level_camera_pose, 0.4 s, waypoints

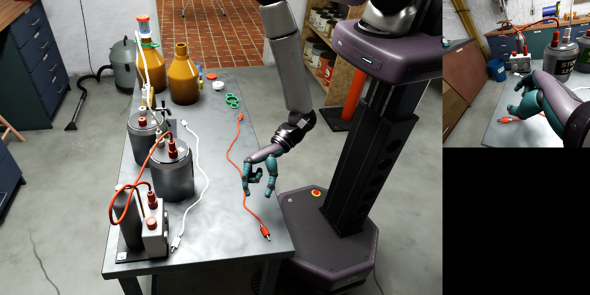R 98 604 524, -7 68 -73, -99 -10 1, 22, tips 15 21 124, 16 73 126, 6 43 74, -10 40 66, -21 39 59. Base. Camera 726, 0 65 76, 100 0 0
R524651381493568427401490501022t500500500i500500500m500500500r500500500l500500500 B500500500

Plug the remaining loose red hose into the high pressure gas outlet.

R528664378522575437406500467022
